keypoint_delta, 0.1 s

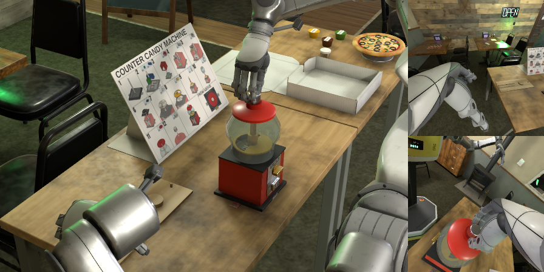R 125 792 1438, 1 100 -3, -47 -2 -88, 34, tips 14 26 134, 25 76 136, 6 76 135, -12 77 131. L -154 699 799, 22 84 50, 91 0 -40, 104, tips 9 10 133, 25 -112 135, 6 -113 135, -11 -113 131. Base. Camera 1092, 0 54 84, 100 0 0

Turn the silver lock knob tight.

R497499497479500512529500491t500500500i500501500m500500500r500500500 L500500499500500501500500501t500500500m500500500 B500500500
